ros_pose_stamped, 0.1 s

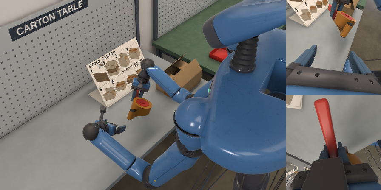R 598 -202 168, 15 35 -93, -82 -48 -31, 26. L 543 69 241, 11 -77 -63, -99 -14 1, 93. Base. Camera -123 803 1348, 41 -61 -68, -84 -54 -2
right_pose: {position: {x: 0.5984, y: -0.2017, z: 0.1679}, orientation: {x: -0.859, y: 0.475, z: 0.020, w: 0.193}}
right_gripper: {position: 0.0262}
left_pose: {position: {x: 0.5431, y: 0.0688, z: 0.2409}, orientation: {x: 0.684, y: -0.588, z: 0.324, w: 0.286}}
left_gripper: {position: 0.0934}
base: {forward: 0.0000, left: 0.0000, turn_left: 0.000}

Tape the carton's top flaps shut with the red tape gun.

right_pose: {position: {x: 0.6223, y: -0.2333, z: 0.1925}, orientation: {x: -0.879, y: 0.386, z: -0.011, w: 0.281}}
right_gripper: {position: 0.0004}
left_pose: {position: {x: 0.5463, y: 0.0455, z: 0.2496}, orientation: {x: 0.701, y: -0.572, z: 0.327, w: 0.274}}
left_gripper: {position: 0.0940}
base: {forward: -0.0001, left: 0.0002, turn_left: 0.000}
